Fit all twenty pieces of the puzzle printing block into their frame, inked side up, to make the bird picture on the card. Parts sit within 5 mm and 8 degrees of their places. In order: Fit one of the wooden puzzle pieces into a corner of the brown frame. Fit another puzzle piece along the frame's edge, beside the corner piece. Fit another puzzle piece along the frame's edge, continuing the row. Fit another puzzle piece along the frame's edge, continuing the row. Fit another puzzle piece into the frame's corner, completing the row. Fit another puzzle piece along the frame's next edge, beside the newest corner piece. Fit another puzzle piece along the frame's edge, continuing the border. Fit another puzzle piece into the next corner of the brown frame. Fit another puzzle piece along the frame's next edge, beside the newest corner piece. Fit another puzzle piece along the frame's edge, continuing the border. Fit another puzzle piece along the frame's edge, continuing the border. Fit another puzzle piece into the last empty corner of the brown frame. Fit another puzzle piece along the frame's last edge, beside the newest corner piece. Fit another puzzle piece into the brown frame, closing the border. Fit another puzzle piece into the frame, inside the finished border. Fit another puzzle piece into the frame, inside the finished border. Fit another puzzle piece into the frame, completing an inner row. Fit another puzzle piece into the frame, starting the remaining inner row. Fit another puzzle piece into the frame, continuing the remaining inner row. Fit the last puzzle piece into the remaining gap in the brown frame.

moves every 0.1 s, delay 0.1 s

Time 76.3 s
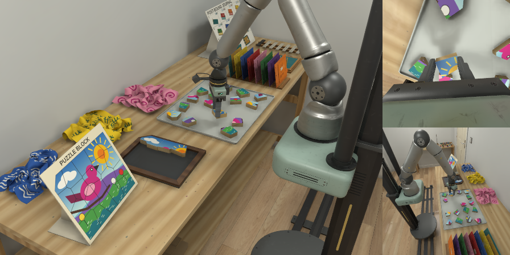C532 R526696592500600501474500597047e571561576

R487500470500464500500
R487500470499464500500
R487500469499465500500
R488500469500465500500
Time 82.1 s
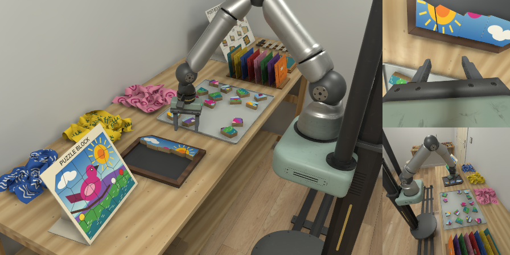C532 R496696565500600500404500528067e556571576

R493500528500535500500
R493500528501535500500
R492500528501534500500
R491500528500534500500
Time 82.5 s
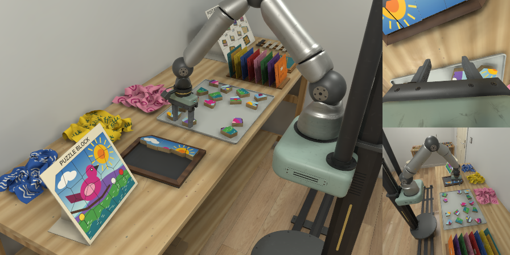C532 R493697578500600500432500574067e554572576

R492500529500535500500
R492500528500535500500
R492500527500534500500
R492500528500534500500
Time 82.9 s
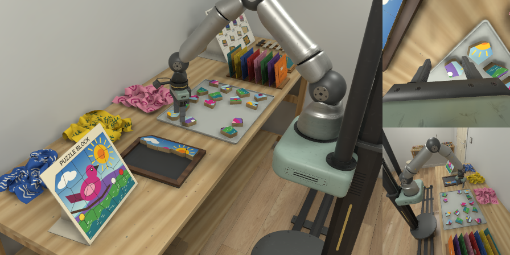C532 R489696591500600500480500598067e552575577

R492501528501535500500
R492501527501534500500e494510504
R493502525500531501500
R496504519500523500500
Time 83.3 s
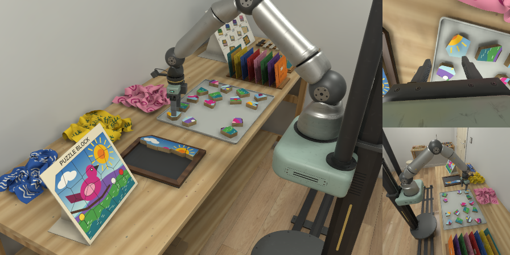C532 R485697603500600500532500595067e549579579

R496505512500514500500
R497505505500506500500
R500503502
hold
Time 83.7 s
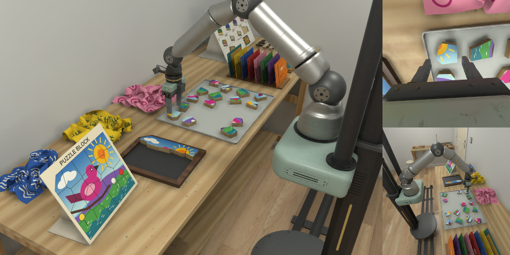C532 R484699607501600500549500587067e547582579

hold
hold
R500506500
R500511500
R500513500
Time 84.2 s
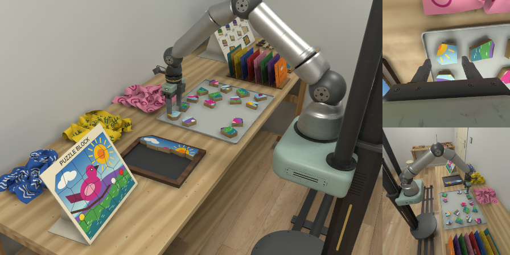C532 R484701607501600500549500587067e546583580

R500513500
R500511500
R500507500
R500503500501501501500
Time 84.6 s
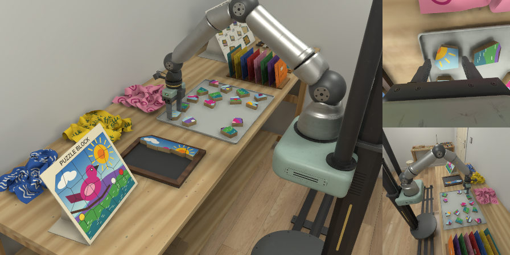C532 R484706607501600500549500587067e545586581

hold
R500500500500500500500
hold
R500500500500500500483
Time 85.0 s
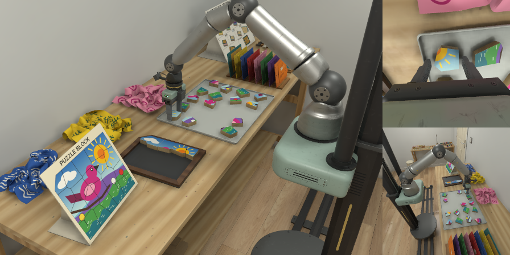C532 R484706607500600500549500587067e545586580

hold
hold
hold
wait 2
R500496500
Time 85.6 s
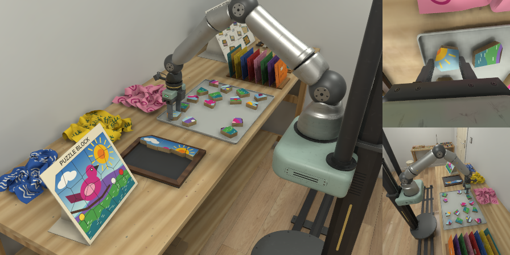C532 R484706607500600500550500587053e545586580

R501490500
R501483498500501500500
R501479493500503500500
R502482479500511500500
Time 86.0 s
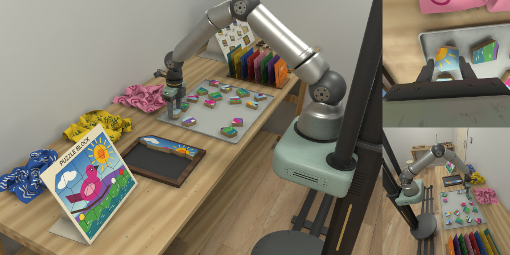C532 R484701607500600501551500586053e547581578

R504488465499519500500
R505495452499526499500
R506499444500531499500
R507500440500532500500
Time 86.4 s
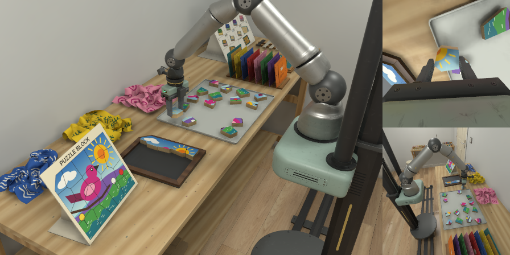C532 R487697590500600500576500565053e546573564

R507499440500532500500
R507500441500532500500
R507500441500533500500
R507500441500533500500
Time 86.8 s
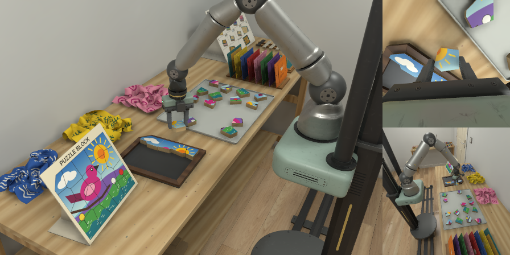C532 R490697563500600500598500522053e546568545

R507500441499532500500
R506501442499531500500
R506502447500529500500
R505506461500522499500
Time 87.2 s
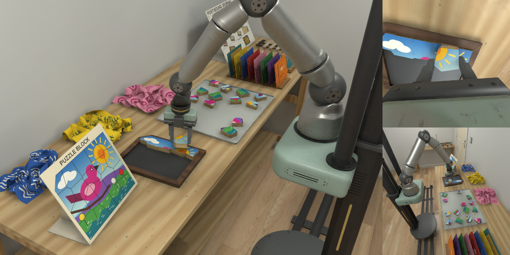C532 R493697537500600500596500473053e548566526

R503508476500514500500
R501506489500507500500
R500503496
hold
